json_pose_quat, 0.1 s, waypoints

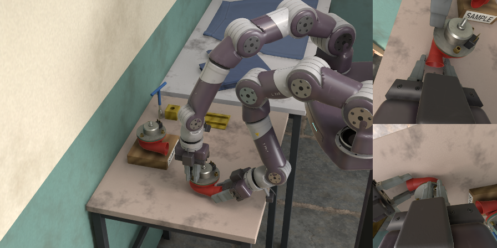R 489 -18 79, 0 0 -100, 94 -35 0, 13. L 407 3 27, 74 -29 -61, -37 -93 -1, 46. Base. Camera 506 1338 1269, 0 -81 -59, -100 2 -3
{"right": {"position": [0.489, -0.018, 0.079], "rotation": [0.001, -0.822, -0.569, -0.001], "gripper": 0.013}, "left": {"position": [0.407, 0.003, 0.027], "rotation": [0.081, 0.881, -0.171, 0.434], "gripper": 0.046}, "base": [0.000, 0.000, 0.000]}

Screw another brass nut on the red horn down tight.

{"right": {"position": [0.487, -0.017, 0.080], "rotation": [0.002, -0.717, -0.697, -0.001]}, "left": {"position": [0.407, 0.003, 0.026], "rotation": [0.081, 0.883, -0.167, 0.431], "gripper": 0.038}, "base": [0.000, 0.000, 0.001]}
